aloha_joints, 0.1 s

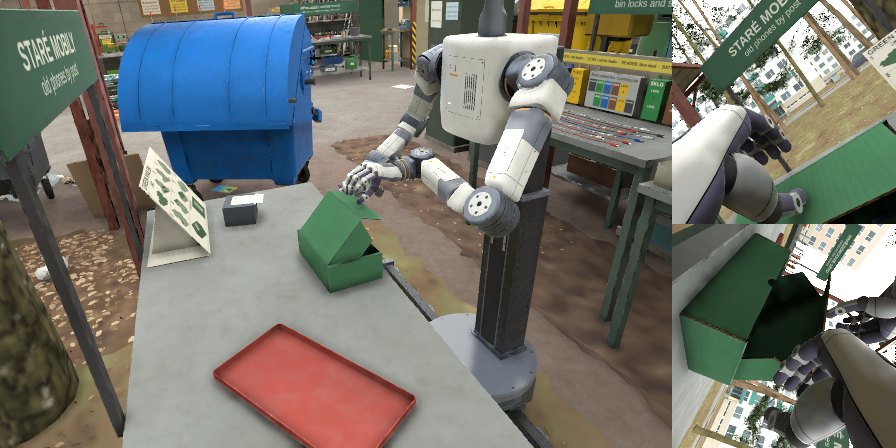R joints -19 44 -23 118 0 2 -50, 454 -174 938, 98 0 -22, 2 100 8, 24, tips 15 26 124, 21 65 125, 5 65 125, -12 64 121, -27 68 109. L joints 39 20 -90 118 -45 -97 84, 474 -8 1012, 73 2 -68, -68 -2 -73, 42, tips 14 -20 124, 21 -76 126, 4 -76 125, -12 -77 121, -28 -79 109. Torso joints 799. Base. Camera 931 1050 1499, -31 -84 -45, -92 38 -6
[0.682, 0.344, -1.566, 2.063, -0.791, -1.701, 1.466, 0.43, 0.014, -0.020, 0.124, 0.021, -0.076, 0.126, 0.004, -0.076, 0.125, -0.012, -0.077, 0.121, -0.028, -0.079, 0.109, -0.326, 0.768, -0.407, 2.067, 0.008, 0.039, -0.876, 0.25, 0.015, 0.026, 0.124, 0.021, 0.065, 0.125, 0.005, 0.065, 0.125, -0.012, 0.064, 0.121, -0.027, 0.068, 0.109, 0.799, 0.000, 0.000, 0.000]

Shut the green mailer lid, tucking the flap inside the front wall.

[0.678, 0.348, -1.569, 2.057, -0.795, -1.695, 1.474, 0.47, 0.015, -0.016, 0.124, 0.021, -0.076, 0.126, 0.004, -0.076, 0.125, -0.012, -0.077, 0.121, -0.027, -0.079, 0.109, -0.261, 0.874, -0.414, 2.084, 0.110, -0.062, -0.767, 0.24, 0.015, 0.028, 0.124, 0.021, 0.065, 0.125, 0.005, 0.066, 0.125, -0.013, 0.066, 0.122, -0.027, 0.067, 0.109, 0.799, 0.000, 0.000, 0.000]
